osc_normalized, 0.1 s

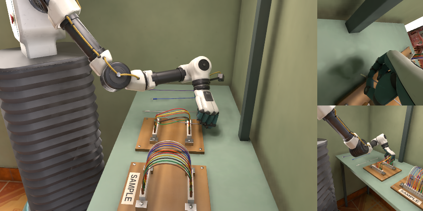R 388 -547 10, -20 11 -97, -15 -99 -8, 0, tips 18 38 106, 19 52 108, 7 43 65, -10 41 57, -21 40 52. Base. Camera -226 -1154 513, 51 74 -44, 82 -57 -1

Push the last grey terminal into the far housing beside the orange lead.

[-0.006, 0.001, 0.006, -0.009, 0.009, 0.014, 0.99, 0.000, 0.000, 0.000, 0.000, 0.000, 0.000, 0.000, 0.000, 0.000, 0.000, 0.000, 0.000, 0.000, 0.000, 0.000, 0.000, 0.000, 0.000]
